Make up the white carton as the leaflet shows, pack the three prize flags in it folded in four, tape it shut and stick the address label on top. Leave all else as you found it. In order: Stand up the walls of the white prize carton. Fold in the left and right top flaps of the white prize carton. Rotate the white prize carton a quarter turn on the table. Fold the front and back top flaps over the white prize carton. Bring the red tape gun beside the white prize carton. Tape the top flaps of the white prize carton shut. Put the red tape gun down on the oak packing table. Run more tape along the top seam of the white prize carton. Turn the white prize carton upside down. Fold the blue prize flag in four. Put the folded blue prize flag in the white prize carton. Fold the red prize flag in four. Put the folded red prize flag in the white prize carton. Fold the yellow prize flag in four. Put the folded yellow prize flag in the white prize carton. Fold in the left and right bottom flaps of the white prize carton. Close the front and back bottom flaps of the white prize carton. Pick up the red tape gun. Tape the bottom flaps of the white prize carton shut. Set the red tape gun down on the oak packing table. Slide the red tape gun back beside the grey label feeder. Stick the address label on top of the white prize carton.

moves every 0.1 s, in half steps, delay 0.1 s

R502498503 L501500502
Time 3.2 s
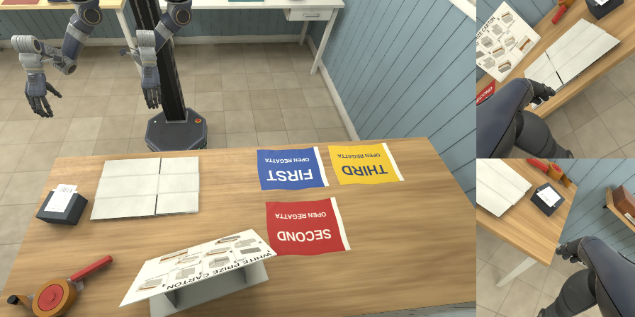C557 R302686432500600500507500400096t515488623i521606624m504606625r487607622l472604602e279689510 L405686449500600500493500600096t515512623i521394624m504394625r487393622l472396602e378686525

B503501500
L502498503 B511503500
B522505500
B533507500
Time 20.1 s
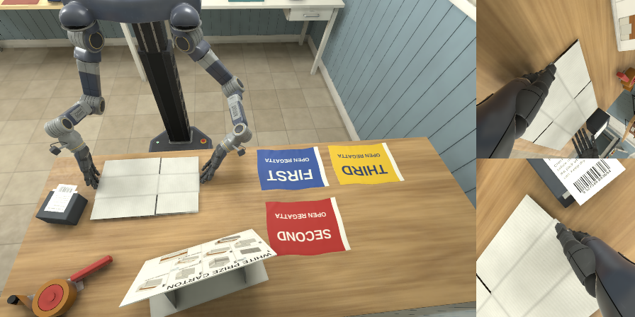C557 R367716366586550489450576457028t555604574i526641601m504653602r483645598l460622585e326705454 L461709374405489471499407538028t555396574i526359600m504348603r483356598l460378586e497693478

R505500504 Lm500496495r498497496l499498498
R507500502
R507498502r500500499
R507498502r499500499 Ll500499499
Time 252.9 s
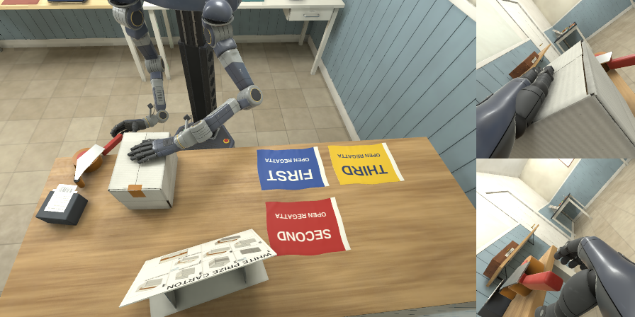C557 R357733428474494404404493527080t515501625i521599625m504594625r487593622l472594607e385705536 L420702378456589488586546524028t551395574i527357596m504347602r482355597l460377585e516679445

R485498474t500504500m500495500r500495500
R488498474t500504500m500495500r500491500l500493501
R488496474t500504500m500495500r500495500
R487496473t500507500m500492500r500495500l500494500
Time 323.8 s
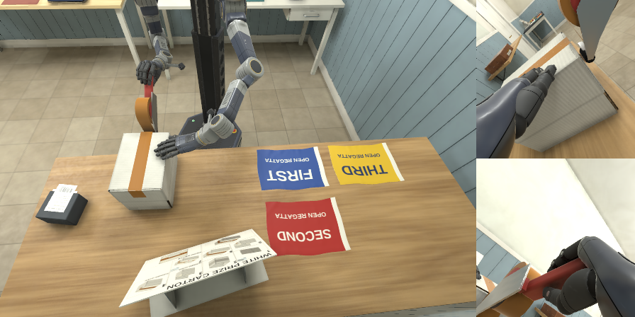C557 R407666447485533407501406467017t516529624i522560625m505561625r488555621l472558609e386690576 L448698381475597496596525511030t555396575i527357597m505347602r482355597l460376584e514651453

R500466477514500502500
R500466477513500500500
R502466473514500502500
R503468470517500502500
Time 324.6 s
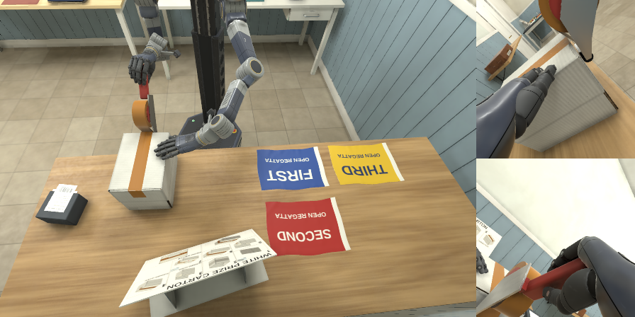C557 R408655435485557419503418442017t516529624i522560625m505561625r488555621l472558609e392696551 L448698380475597496596525510030t555396575i527357597m505346602r482355597l460376584e514651453

R498496504497500500500
Lm502517515
hold
Lm503517515
hold
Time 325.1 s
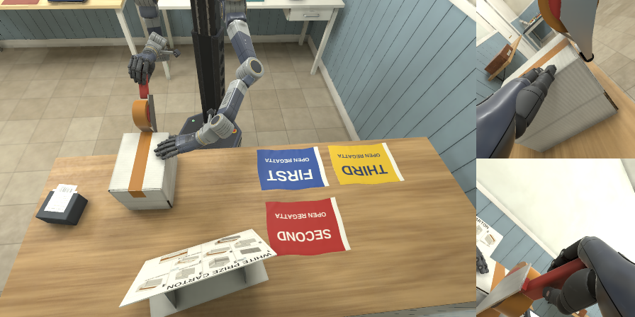C557 R408654436485557419503418442017t516529624i522560625m505561625r488555621l472558609e392696549 L448698381475597496596525510029t555396575i527357597m504347602r482355597l460376584e514651453

hold
hold
R497498502
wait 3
R500494493503500500500 Lm503516515
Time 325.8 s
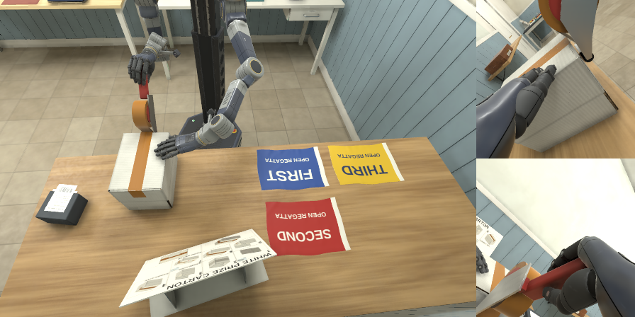C557 R408655435485557419503418442017t516529624i522560625m505561625r488555621l472558609e392696549 L448698381475597496596525510029t555396575i527357597m504347602r482355597l460376584e514651453

R501490484508500501500
R501488482508500501500
R501490482508500501500
R499488483508500501500t503537482r500500501 Lm503517516
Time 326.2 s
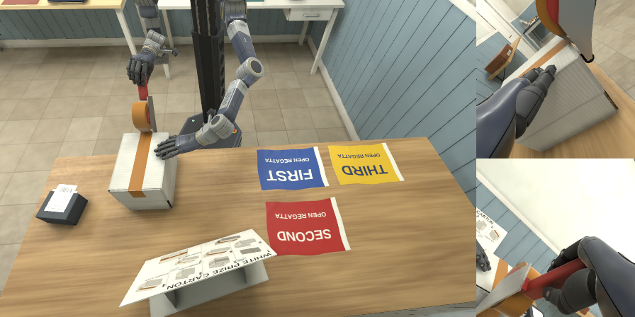C557 R408653431484563424504424436017t516529624i522560625m505561625r488555621l472558609e393695539 L448698381475597496596525510030t555396575i527357597m505346602r482355597l460376584e514651453

R499488483507500500500
R499490483507500500500
R499490483508500501500
hold
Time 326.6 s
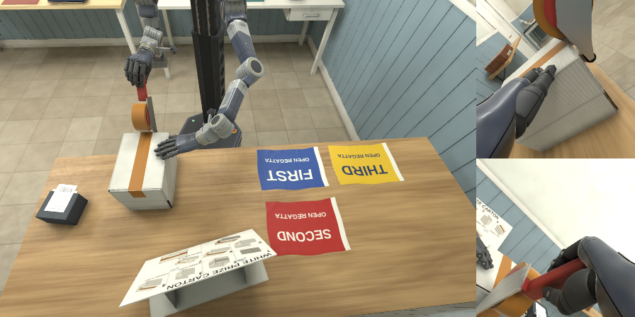C557 R408651428484568429504428430017t516529624i522560625m505561625r488557622l472558609e393694531 L448698381475597496596525511030t555396575i527357597m504346602r482355597l460376584e514651453

R501500494 Lm503516515
hold
hold
hold
R498510507492500499500 Lm503516515
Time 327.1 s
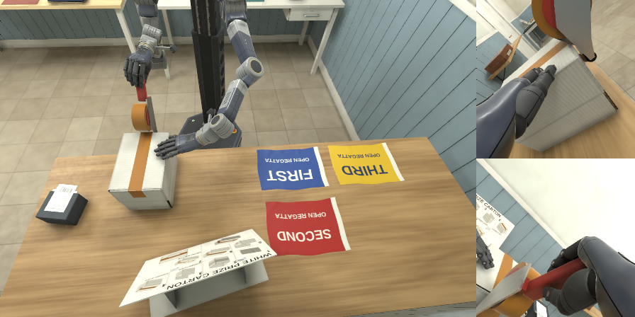C557 R408651428484570430504430429017t516529624i522560625m505561625r488557622l472558609e393693527 L448698381475597496596525511030t555396575i527357597m504346602r482355597l460376584e514651453

R497518515489500498500 Lm503516514
R497520520487498500500
R497520520486498501500
R497518520484498499500 Lm503516515
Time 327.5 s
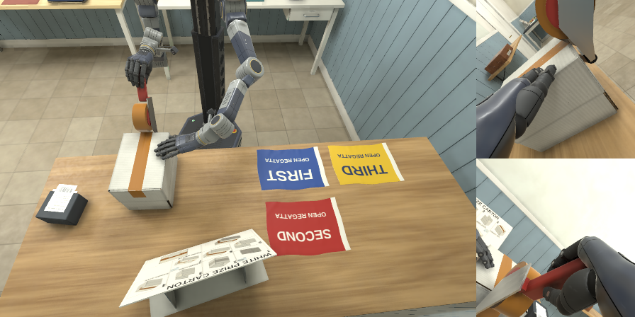C557 R408653430485566427505426433017t516529624i522560625m505561625r488556622l472558609e393695536 L448698381475597496596525511030t555396575i527357597m504346602r482355597l460376584e514651453

R497518520486498498500
R497520520487500500500
R497520520487500500500 Lm503517515
R497520520487500500500
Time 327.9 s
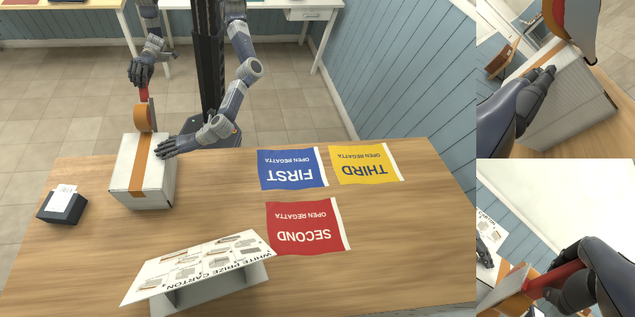C557 R407658434486559421505421439017t516529624i522560625m505561625r488556622l472558609e393696549 L448698381475597496596525510030t555396575i527357597m504346601r482355597l460376584e514651453

R497518520487500500500
R499520518487500500500
R498520517487500500500
R498520517487500500500
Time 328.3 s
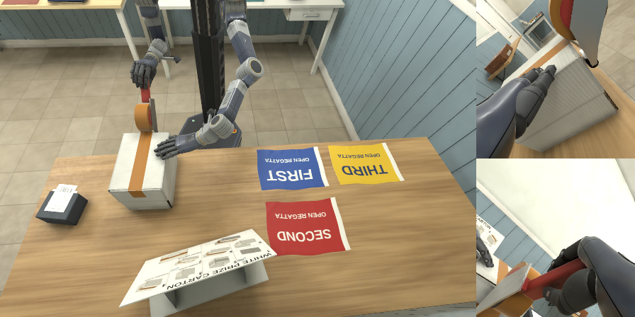C557 R407662438486553416505416446017t516529624i522560625m505561625r488556622l472558609e392695560 L448698381475597496596525510030t555396575i527357597m504347602r482355597l460376584e514651453

R499518516489500498500
R500512510
hold
Lm503516515
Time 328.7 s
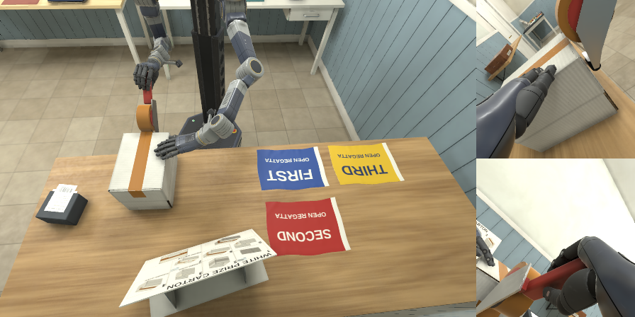C557 R407667441486548414504413451017t516529624i522560625m505561625r488556622l472558609e393693568 L448698381475597496596525510030t555396575i527357597m504347602r482355597l460376584e514651453

hold
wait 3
R498494501
R498492501 Lm503517516
hold
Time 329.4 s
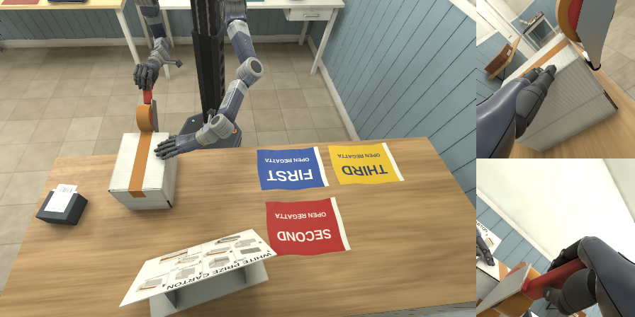C557 R407666440486548414504413451017t516529624i522560625m505561625r488556622l472558609e393693568 L448698381475597496596525510030t555396575i527357597m504346602r482355597l460376584e514651453

Rt503537483i498479491m500493497r500499499
hold
R497494500
R498482494500500500500i501479491r501497499
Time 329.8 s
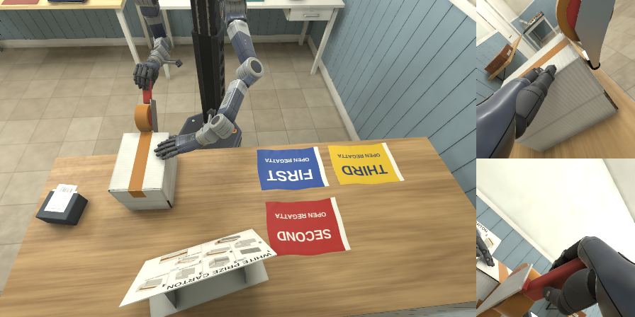C557 R407666440486548414504413451017t516529624i519560625m505561625r488556622l472558609e393693568 L448698381475597496596525510030t555396575i527357597m505346602r482355597l460376584e514651453

R499470488506498501500 Lm503517515
R499464486508498501500
R499464486508500501500
R501466484508500501500i497478490m500492497r499500500 Lm502517515
